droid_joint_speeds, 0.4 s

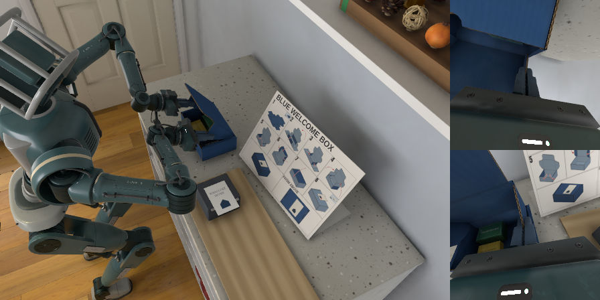R joints 85 32 -103 122 11 -88 103, 524 -88 112, 92 -2 -39, -3 -100 -3, 2. L joints 98 32 -116 125 -164 85 113, 520 100 116, 92 2 -39, -3 100 -2, 2. Torso joints 264. Base. Camera 211 -922 1093, 26 59 -77, 91 -41 0

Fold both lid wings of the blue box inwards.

[0.00, 0.01, 0.01, 0.01, 0.01, 0.01, 0.00, 1.00, 0.00, 0.00, 0.01, 0.00, 0.01, 0.02, 0.00, 0.62, -0.002, 0.000, 0.000, 0.000]
